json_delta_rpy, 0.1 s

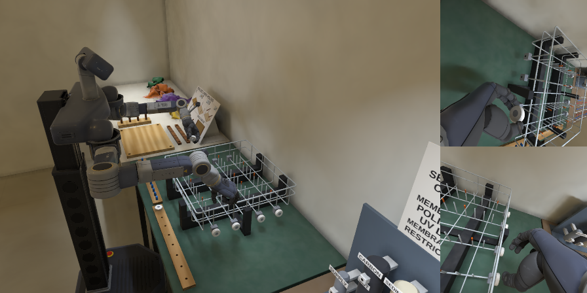R 502 -411 222, -9 22 -97, 99 -9 -12, 46, tips 15 17 124, 24 77 126, 6 77 125, -10 40 66, -21 39 60. L 485 219 185, -22 -96 -16, -56 0 83, 28, tips 15 -25 124, 24 -67 126, 7 -67 125, -10 -43 56, -22 -42 51. Base. Camera 263 -1349 986, 21 85 -48, 97 -23 0

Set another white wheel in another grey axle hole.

{"left": {"position": {"x": 16.5, "y": -0.7, "z": -18.8}, "rotation": {"roll": -1.7, "pitch": 4.6, "yaw": 4.6}, "grip": 0.13}}
